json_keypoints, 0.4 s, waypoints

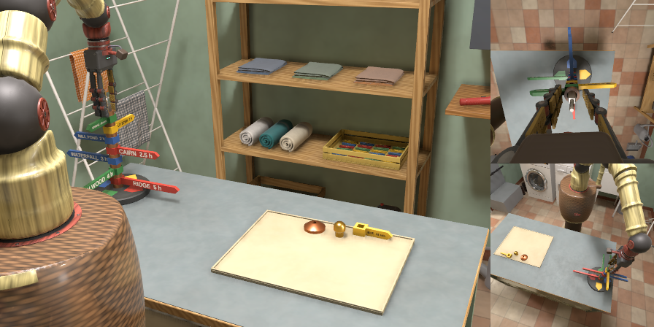R 798 168 1103, -1 0 -100, 97 -26 -1, 46. Base. Camera -784 -541 1619, 90 17 -39, 17 -99 -4
{"arm": {"points": [799.0, 167.8, 1222.9, 766.4, 176.1, 1103.1, 830.1, 159.1, 1102.7]}, "base": [0.0, 0.0, 0.000]}

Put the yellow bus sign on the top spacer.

{"arm": {"points": [781.0, 100.6, 1242.5, 748.4, 109.0, 1122.7, 812.1, 92.0, 1122.3]}, "base": [-0.1, 0.0, 0.000]}
